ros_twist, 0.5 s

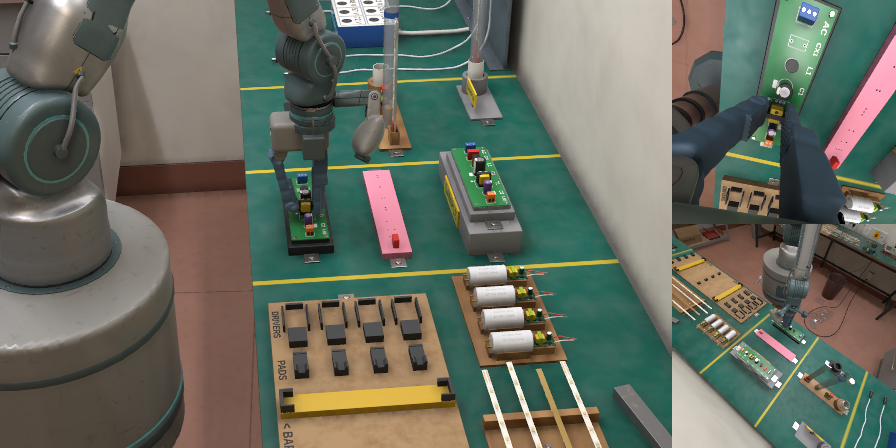R 460 -32 846, -1 0 -100, 76 -65 -1, 21. Camera -552 -1065 1734, 60 59 -54, 69 -72 0

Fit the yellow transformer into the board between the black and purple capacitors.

twist: {linear: {x: 0.003, y: -0.003, z: -0.003}, angular: {x: 0.00, y: -0.05, z: -0.02}}
gripper: {position: 0.013}
